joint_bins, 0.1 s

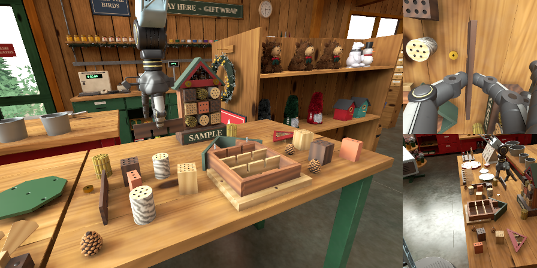R joints -23 79 -31 68 46 41 3, 881 79 154, 7 -2 -100, 92 -39 7, 1, tips 0 -14 175, 30 104 172, 0 11 178, -30 104 173. Torso joints 861. Base. Camera 317 434 325, 66 -67 -33, -72 -69 -5

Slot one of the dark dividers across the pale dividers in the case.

132 120 138 144 124 116 99 0 128 128 128 128 128 128 128 128 128 128 128 128 128 128 128 128
